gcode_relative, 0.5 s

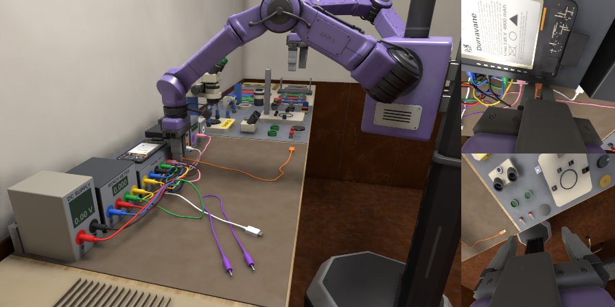R 446 -143 261, 0 0 -100, 0 -100 0, 94. L 574 419 50, -1 0 -100, 31 -95 0, 16. Base. Camera -35 1086 412, 50 -78 -37, -84 -54 0

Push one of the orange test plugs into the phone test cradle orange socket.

T2 G91 G1 X8.1 Y1.9 Z0.4 A0.0 B0.0 C0.0 S0.0
